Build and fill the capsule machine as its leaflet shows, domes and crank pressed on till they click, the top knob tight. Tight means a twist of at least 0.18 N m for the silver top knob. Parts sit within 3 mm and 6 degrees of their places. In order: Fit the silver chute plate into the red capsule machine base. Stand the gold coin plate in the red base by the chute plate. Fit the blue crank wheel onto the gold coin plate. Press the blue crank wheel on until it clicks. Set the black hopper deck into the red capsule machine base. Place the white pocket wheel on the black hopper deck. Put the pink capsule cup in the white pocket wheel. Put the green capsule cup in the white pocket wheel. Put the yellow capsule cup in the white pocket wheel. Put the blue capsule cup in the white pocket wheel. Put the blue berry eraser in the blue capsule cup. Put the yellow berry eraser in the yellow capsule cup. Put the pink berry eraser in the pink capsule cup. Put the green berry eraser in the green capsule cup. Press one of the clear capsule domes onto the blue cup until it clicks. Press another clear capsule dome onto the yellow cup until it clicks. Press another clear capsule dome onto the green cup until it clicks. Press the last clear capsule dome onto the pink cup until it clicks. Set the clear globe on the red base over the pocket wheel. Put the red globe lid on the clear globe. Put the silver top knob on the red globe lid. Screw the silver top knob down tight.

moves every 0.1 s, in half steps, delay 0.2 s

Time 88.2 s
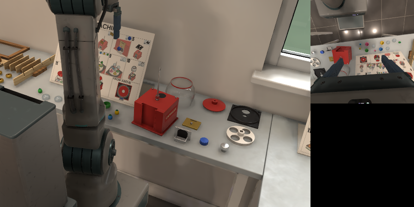C534 R463593485500600500409500541110e466536397

hold
B500500498
B500500494
B499500487
B499500479
B499500472
R502500500 B499500466
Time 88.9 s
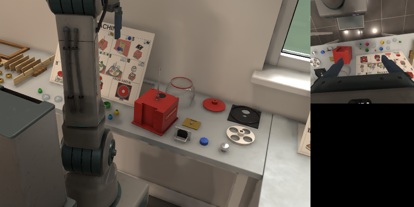C534 R464593485501600500410501543110e466536397

B498500460
B498500455
B498500449
B498500444
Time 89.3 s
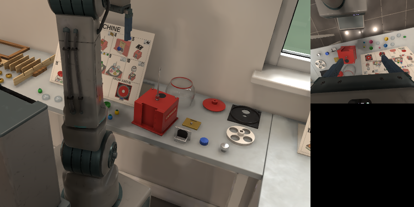C534 R473593484501600500414501551110e467536396

B497500438
B497500434
B497500429
R502500500 B497500425
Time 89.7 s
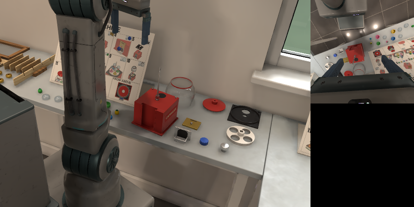C534 R489593480500600500423501563110e469536394

B496500420
B496500417
R500500498 B496500414
B496500412
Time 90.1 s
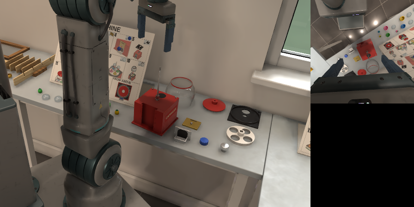C534 R508593471500600500437501578110e471536391

B496500410
B496500409
B496500408
B496500408
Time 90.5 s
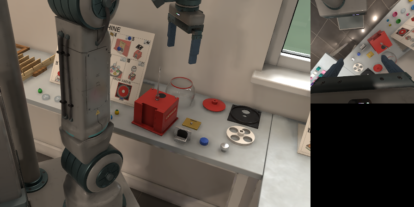C534 R527593455500600500458501591110e472536387

B496500408
B496500408
B496500409
B496500411
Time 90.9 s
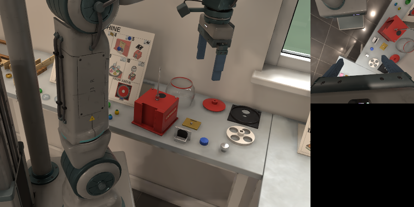C534 R542593434500600500483501599110e472536383

B496500414
B496500417
B497500419
B497500423
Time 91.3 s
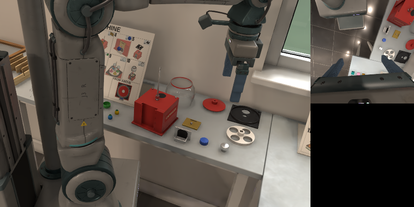C534 R552593411500600500508501600110e471536379

B497500427
B496500432
B497500437
B497500442
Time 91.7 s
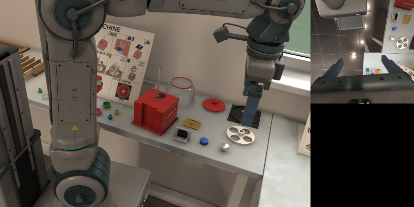C534 R556593389500600500529500596110e469536376

B498500448
R500500502 B498500453
B498500460
B498500466
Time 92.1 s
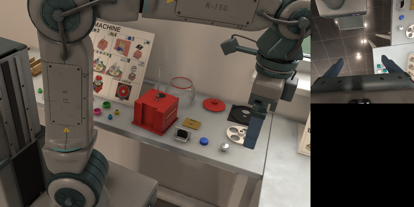C534 R555593373500600500545500589110e467536373

B498500473
B499500479
B499500485
R500500502 B500500492
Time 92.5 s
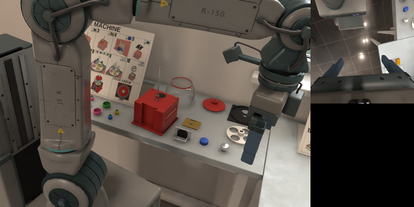C534 R553593363500600500554500584110e466536372

B497500499
B490500505
B478500511
R498498502 B465500515
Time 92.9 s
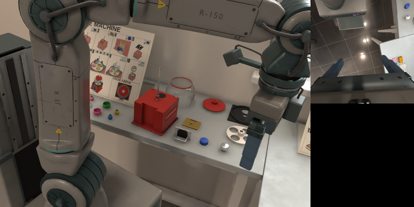C534 R553593360500600500556500583110e466536372

B454499519
B445499523
B438499526
B433499527
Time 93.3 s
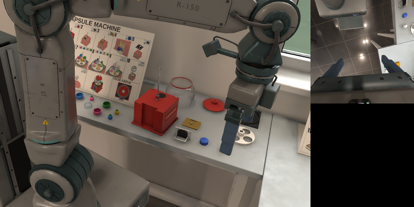C534 R543593371500600500553501585110e455536380

B431498530
B430498531
B432498529
B436499526
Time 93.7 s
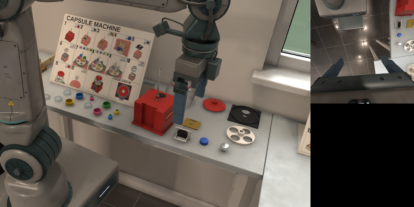C534 R521593392500600500546501589110e433536394

B442499525
B450499522
B460499518
B471499513
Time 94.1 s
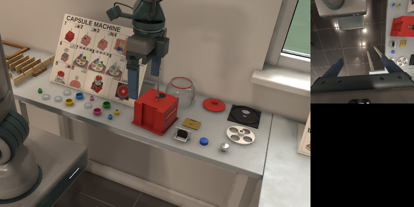C534 R497593412500600499539501592110e409536406

B483500506
hold
hold
hold
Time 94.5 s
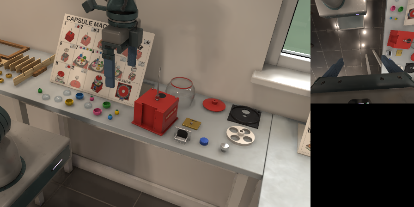C534 R484593421500600499535501594110e397536412

hold
hold
hold
R528516514503516506500 B500500500
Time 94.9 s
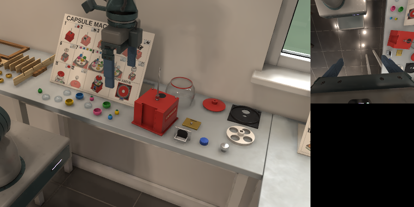C534 R484593420500600499536501593110e397536412

R561532530506536513500
R589552544511552522500
R594562552515560522500
R587572559519566523500
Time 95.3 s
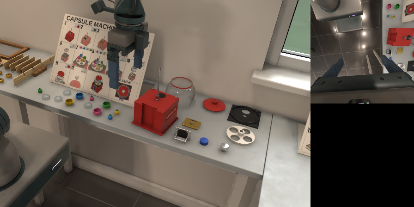C534 R490596423496600502546500589110e406537412

R581578563524570521460
R570582565526572517460
R566586565528574514465
R562590568529572510500
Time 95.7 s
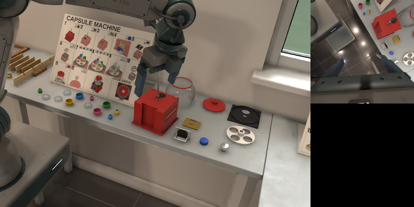C534 R508610434484597519580501560093e431543412

R562592566531572506500
R560592566532570502500
R559596562531570498500
R553606557527564495500
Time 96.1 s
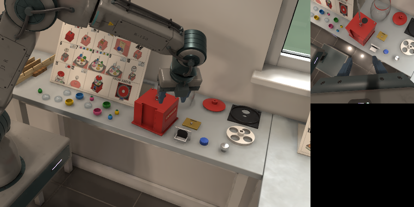C534 R522628448493589544599501514058e443548412

R546610550523556493500
R530602532515538494500
R516584514509522495500
R506550503
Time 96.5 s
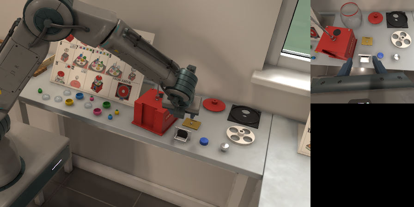C534 R533649460518579559595501470058e451554412

hold
hold
hold
R496524499
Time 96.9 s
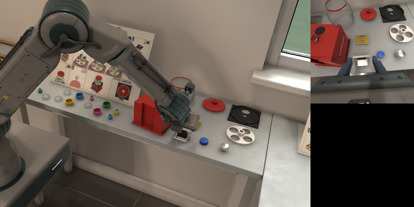C534 R535661462525576560592500461058e457558410

R494550499
R494566499
R498560500498500500500
R498548500
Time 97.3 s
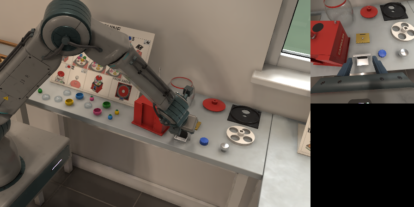C534 R534665462525576559592500461058e459560409

R498534500
hold
R500506498
R500500500
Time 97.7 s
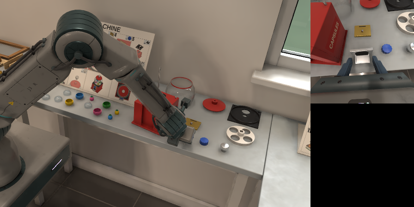C534 R534675462525577559592500461058e464565407

hold
R500498500500500500460
R500500500500500500460
R500500500500500500460
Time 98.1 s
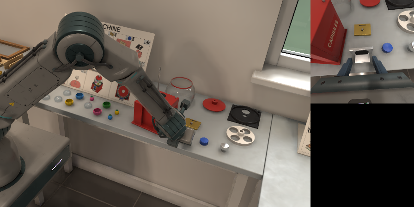C534 R534676462525577559592499461058e465565406

R500500500500500500490
R500500500500500500490
R500500500500500500490
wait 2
R500470500
R500436500500502500500
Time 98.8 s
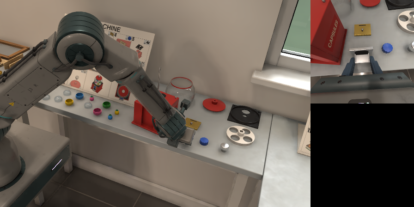C534 R534676462525577559592500461041e465565407

R494398501500506500500
R486380502500510500500
R471382506500510500500
R452400516500510500500
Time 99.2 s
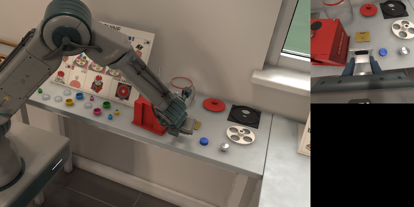C534 R533662462527577558591500458041e458559409

R424430529500510500500
R400454538500508500500
R390484540500506500500
R397508535
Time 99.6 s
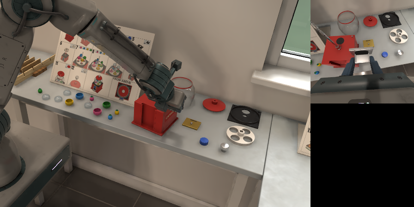C534 R521644466531577556588499452041e439546413

R426528525500504502500
R460536513
R487526504
R498510500
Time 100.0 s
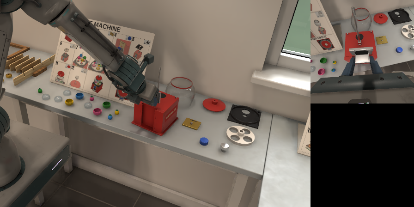C534 R503646473533577555586500449041e425541415

R498500500
hold
hold
R500504500500500498500
R500508500
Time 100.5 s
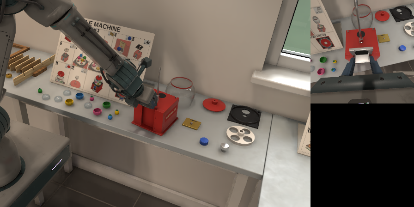C534 R503648473533577555586500449041e426541415

R500512498
R500512498500498498500
R500512498
R500510500
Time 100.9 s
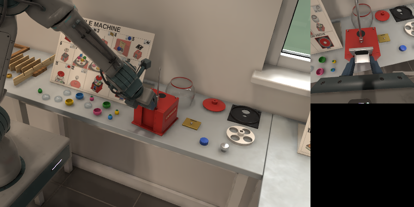C534 R503650473533577555586499449041e428542415

R500510500
R500512500
hold
R500504500
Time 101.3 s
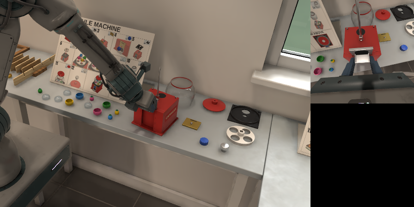C534 R503652473533577555586499450041e430542414

hold
hold
R500522498
R500546500
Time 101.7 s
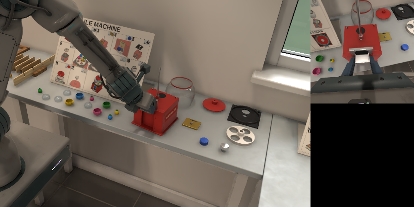C534 R503653473533577555586499450041e431543414

R502560500
R500560500
R500558500
R500558500
